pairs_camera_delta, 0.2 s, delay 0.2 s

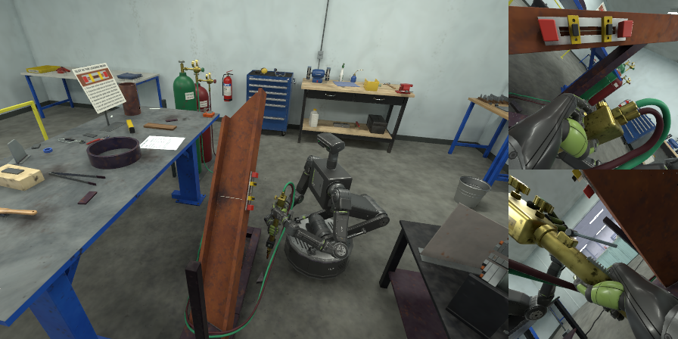R 184 424 1786, 71 26 -65, -68 0 -74, 0, tips 62 58 107, 19 33 81, 5 29 78, -8 25 74, -20 26 74. L 180 228 1710, 29 -48 83, 96 17 -23, 22, tips 3 -25 122, 17 -78 126, 6 -45 63, -10 -43 56, -22 -42 51. Base. Camera 1703, 3 -86 -50

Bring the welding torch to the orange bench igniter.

R: position x=-2 y=+0 z=-1 rotation rx=+0.5 ry=+0.7 rz=-2.0 thumb thumb_x=-9 thumb_y=+20 thumb_z=-10 index index_x=-1 index_y=-2 index_z=-4 middle middle_x=+0 middle_y=-1 middle_z=-4 ring ring_x=+0 ring_y=+0 ring_z=-4 little little_x=+3 little_y=-1 little_z=-6 | L: position x=+2 y=-2 z=-2 rotation rx=+0.5 ry=-0.1 rz=+0.4 grip=-15 thumb thumb_x=+14 thumb_y=-32 thumb_z=-11 index index_x=+2 index_y=+36 index_z=-12 middle middle_x=+0 middle_y=+0 middle_z=+0 ring ring_x=+0 ring_y=+1 ring_z=+0 little little_x=+0 little_y=+0 little_z=+0 | base forward=+39 left=+99 turn_left=+8.5
